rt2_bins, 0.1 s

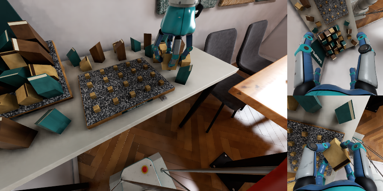R 378 -216 127, 1 -1 -100, -91 42 -1, 37, tips 0 -25 122, 26 0 122, 0 26 122, -25 0 122. L 493 193 515, 0 0 -100, -89 -45 0, 126, tips 0 73 123, 73 0 123, 0 -73 123, -73 0 123. Base. Head -23 50. Camera 147 -30 285, 59 -25 -77, -39 -92 0

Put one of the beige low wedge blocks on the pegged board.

0 127 151 127 128 128 152 209 128 128 128 128 128 128 128 128 128 128 128 128 128 128 128 128 128 128 0 128 128 128 128 128 128 128 128 128 128 128 128 128 128 128 128 128
